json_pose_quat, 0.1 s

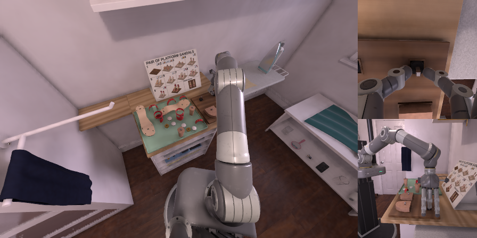R 803 -6 50, 5 -6 -100, 55 -83 8, 19, tips 0 -22 176, 30 120 161, 0 20 178, -30 124 157. Camera 11 168 757, 56 9 -82, 15 -99 0
{"arm": {"position": [0.803, -0.006, 0.050], "rotation": [0.036, 0.956, 0.290, 0.018], "gripper": 0.019, "thumb": [0.000, -0.022, 0.176], "index": [0.030, 0.120, 0.161], "middle": [0.000, 0.020, 0.178], "ring": [-0.030, 0.124, 0.157]}}

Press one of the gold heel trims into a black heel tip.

{"arm": {"position": [0.798, -0.004, 0.071], "rotation": [0.036, 0.959, 0.282, 0.018], "gripper": 0.013, "thumb": [0.000, -0.020, 0.175], "index": [0.030, 0.125, 0.157], "middle": [0.000, 0.017, 0.177], "ring": [-0.030, 0.125, 0.157]}}
